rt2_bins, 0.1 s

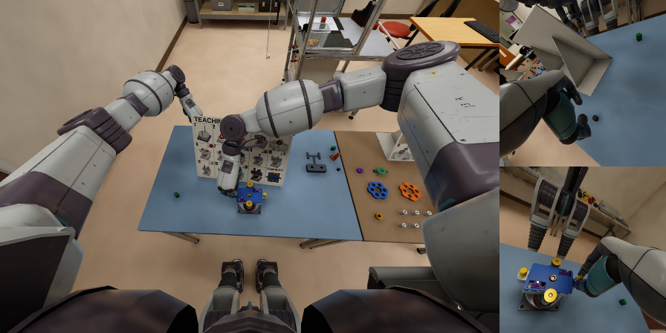R 340 67 137, -6 0 -100, -93 37 5, 0, tips 26 44 153, 27 70 155, 9 56 79. L 727 277 71, 0 -1 -100, 68 73 -1, 13, tips 24 -35 133, 26 -82 135, 9 -54 93. Base. Head 0 60. Camera 99 0 748, 50 0 -87, 0 -100 0

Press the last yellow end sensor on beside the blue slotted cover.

0 128 129 130 128 128 128 254 128 128 128 128 128 128 128 128 128 128 128 128 128 128 128 228 128 128 128 128 128 128 128 128 128 128 128 128 128 128
